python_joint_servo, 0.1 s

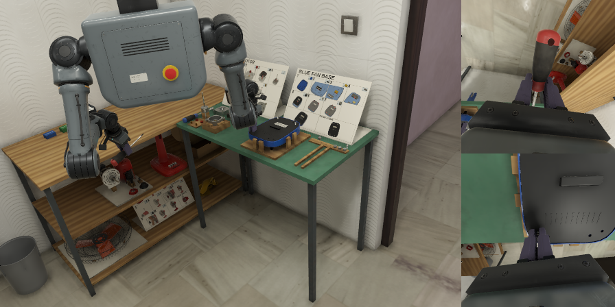R joints 7 6 0 85 73 -97 152, 415 -366 93, 0 0 -100, -72 -70 0, 8. L joints -31 4 8 126 -43 -68 -4, 312 224 144, 37 -11 -92, 67 72 18, 27. Torso joints 603. Base. Camera -1210 -113 933, 86 -7 -51, -14 -98 -11
right.servo_j([0.117, 0.112, 0.006, 1.486, 1.277, -1.690, 2.645])
right.gripper.move(0.008)
left.servo_j([-0.549, 0.067, 0.132, 2.208, -0.754, -1.192, -0.075])
left.gripper.move(0.027)
torso.move(0.603)
base.move(0.000, 0.000, 0.000)

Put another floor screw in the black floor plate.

right.servo_j([0.117, 0.111, 0.007, 1.486, 1.276, -1.689, 2.643])
right.gripper.move(0.023)
left.servo_j([-0.549, 0.067, 0.133, 2.208, -0.755, -1.192, -0.075])
left.gripper.move(0.000)
